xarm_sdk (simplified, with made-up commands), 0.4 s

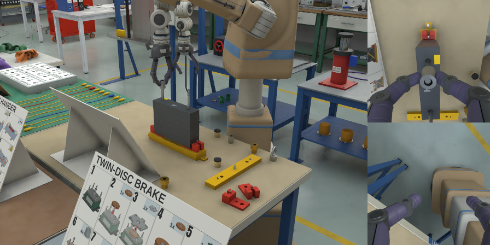R 303 -348 946, 0 0 -100, -100 0 0, 64, tips 0 -19 146, 0 62 147. L 355 158 1053, 1 1 -100, -66 -75 -1, 15, tips 0 16 145, 0 -16 146. Base. Camera 181 1571 1510, 6 -91 -40, -100 -6 -1
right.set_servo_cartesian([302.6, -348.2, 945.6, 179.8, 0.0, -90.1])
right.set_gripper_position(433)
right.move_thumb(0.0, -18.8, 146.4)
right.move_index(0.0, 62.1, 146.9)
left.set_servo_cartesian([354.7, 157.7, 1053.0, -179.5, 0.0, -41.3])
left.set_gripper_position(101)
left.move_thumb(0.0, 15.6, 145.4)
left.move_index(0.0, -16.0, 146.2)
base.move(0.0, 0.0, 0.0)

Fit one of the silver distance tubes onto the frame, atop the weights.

right.set_servo_cartesian([302.9, -348.2, 945.6, 179.7, 0.0, -90.1])
right.move_thumb(0.0, -19.0, 145.6)
right.move_index(0.0, 62.0, 146.9)
left.set_servo_cartesian([355.0, 158.2, 1009.5, -179.2, 0.1, -41.2])
left.set_gripper_position(3)
left.move_thumb(0.0, 2.6, 139.9)
left.move_index(0.0, 3.5, 137.8)
